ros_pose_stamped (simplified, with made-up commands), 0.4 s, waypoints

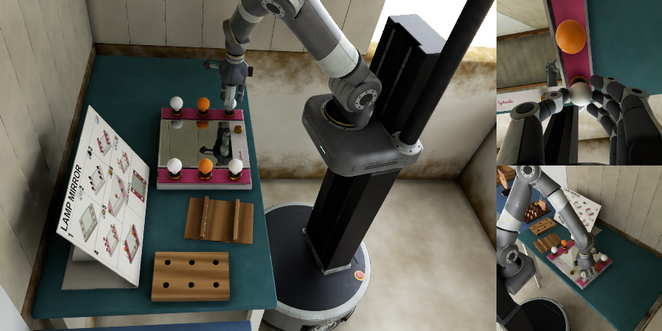R 318 -307 937, 0 0 -100, -42 -91 0, 39, tips 0 -30 176, 30 27 178, 0 33 179, -30 27 178. Base. Camera 745 838 1923, -29 -62 -73, -94 31 11
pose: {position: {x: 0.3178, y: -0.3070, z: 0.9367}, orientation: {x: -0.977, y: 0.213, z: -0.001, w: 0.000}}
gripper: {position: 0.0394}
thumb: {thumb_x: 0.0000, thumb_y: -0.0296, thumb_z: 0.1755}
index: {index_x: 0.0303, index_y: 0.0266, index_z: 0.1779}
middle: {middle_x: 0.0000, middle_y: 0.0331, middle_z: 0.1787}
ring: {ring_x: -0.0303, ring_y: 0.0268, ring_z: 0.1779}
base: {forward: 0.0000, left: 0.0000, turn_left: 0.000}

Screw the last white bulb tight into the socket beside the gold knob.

pose: {position: {x: 0.3196, y: -0.3079, z: 0.9348}, orientation: {x: -0.778, y: 0.628, z: 0.000, w: 0.000}}
gripper: {position: 0.0244}
thumb: {thumb_x: 0.0000, thumb_y: -0.0280, thumb_z: 0.1752}
index: {index_x: 0.0303, index_y: 0.0269, index_z: 0.1780}
middle: {middle_x: 0.0000, middle_y: 0.0281, middle_z: 0.1778}
ring: {ring_x: -0.0303, ring_y: 0.0271, ring_z: 0.1780}
base: {forward: 0.0001, left: 0.0000, turn_left: 0.000}
